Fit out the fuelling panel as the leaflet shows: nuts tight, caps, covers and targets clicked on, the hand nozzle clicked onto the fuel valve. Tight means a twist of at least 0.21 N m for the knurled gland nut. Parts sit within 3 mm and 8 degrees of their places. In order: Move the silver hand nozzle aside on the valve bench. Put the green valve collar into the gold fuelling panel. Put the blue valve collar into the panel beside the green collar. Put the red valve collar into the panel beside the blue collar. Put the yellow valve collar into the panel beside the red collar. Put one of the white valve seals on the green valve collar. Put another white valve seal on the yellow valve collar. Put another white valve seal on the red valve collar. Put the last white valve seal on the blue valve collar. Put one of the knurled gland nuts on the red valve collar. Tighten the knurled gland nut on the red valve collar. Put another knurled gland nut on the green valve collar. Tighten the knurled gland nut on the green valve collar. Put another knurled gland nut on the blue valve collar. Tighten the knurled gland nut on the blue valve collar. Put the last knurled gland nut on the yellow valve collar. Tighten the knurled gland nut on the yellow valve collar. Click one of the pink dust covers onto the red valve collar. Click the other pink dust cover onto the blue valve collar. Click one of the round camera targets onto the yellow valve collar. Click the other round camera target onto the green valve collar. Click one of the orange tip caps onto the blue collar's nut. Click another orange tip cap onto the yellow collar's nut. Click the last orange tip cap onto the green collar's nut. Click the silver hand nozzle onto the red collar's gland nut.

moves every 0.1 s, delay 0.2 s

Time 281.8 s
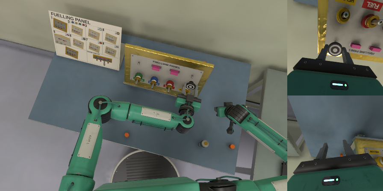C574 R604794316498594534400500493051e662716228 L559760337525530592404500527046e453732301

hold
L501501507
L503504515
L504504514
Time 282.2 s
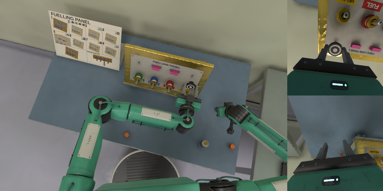C574 R604794316498594534400500493051e662716228 L560760338525531592404500527046e453732301

L502502510
L501501508
L501502507
L500501504
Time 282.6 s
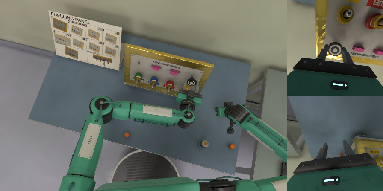C574 R604794316498594534400500493051e662716228 L561762344525531592404500527046e455733301

hold
hold
hold
L501500503
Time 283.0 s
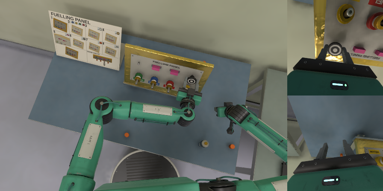C574 R604794316498594533400500493051e662716228 L562763346525530592404500527046e455733300

L502502508e504497501
L503503510
L502503510
L503503510
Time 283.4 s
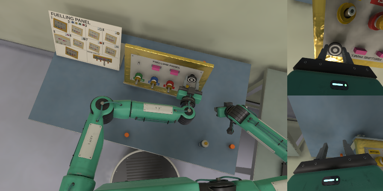C574 R604794316498594534400500493051e662716228 L562763348525531592404500527046e456733301

hold
L503503510500501500500
hold
hold
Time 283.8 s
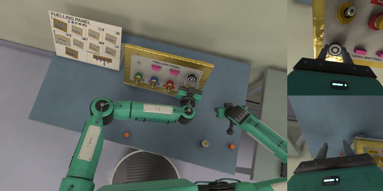C574 R604794315498594534400500493051e662717228 L562763348525531592404500527046e456733300

L501502505
L500500501
L500499498
L499498496
hold
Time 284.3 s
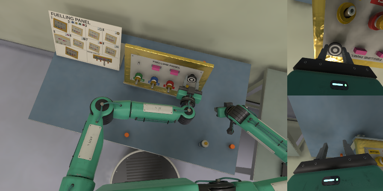C574 R604794316498594533400500493051e662717228 L562763348525531592404500527046e455733301

hold
L500498496500500500513
hold
hold
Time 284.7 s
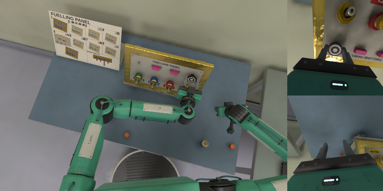C574 R604794316498594533400500493051e662716228 L562763348525531592404500527048e455733301

hold
L497499497
L494495485498501500500e497498501
L489493472496500501500e492496502
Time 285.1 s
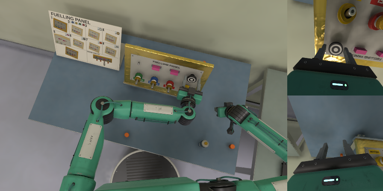C574 R604794316498594534400500493051e662716228 L562763347525531592404500527059e455733301

L474499470491500502500e480499503
L459510473487500504503e466504502
L449518480484500505500e457506500
L447522486483499504500e454505498
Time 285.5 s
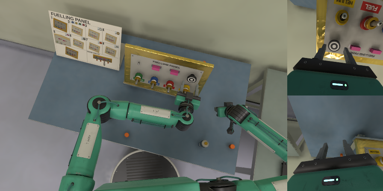C574 R604794316498594534400500493051e662716228 L555763337525540588404501527059e446733302

L446524488484499504500e453504496
L447524487484500505500e452503494
L447523487484500505500e453502491
L447522487484499504504e453500489
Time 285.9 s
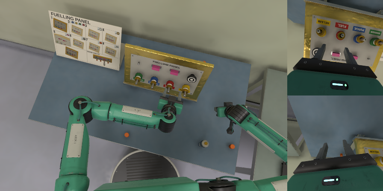C574 R604794316498594533400500493051e662716228 L532772331522561576404501527062e425735300

L446522487484499504500e453499487
L446523487484500505500e454498485
L446523487484500504500e456496483
L447522486484499504500e457495482
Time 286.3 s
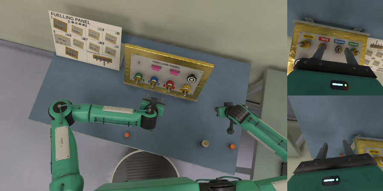C574 R604794316498594534400500493051e662716228 L510782326517578560404500527066e405734295

L447521486484499504500e459495480
L447521486484500504500e462494479
L447520486485500504500e464492478
L447520486485500505500
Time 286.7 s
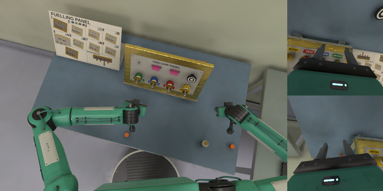C574 R604794316498594534400500493051e662716228 L488792320512591540404501526066e387732286

L447520486484500505500
L447522486484499504500
L450525486485499504500
L456528487486500504500e485498485
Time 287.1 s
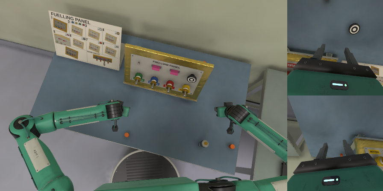C574 R604794316498594534400500493051e662716228 L465801315505598518404500526066e373730276

L473528491490500503500e495502494
L490525497495500502500
L498516498498500501500
L500504499
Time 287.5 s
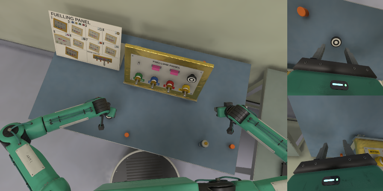C574 R604794316498594534400500493051e662716228 L450813311501600501403500526066e369731272

hold
hold
L499506501
L499514502
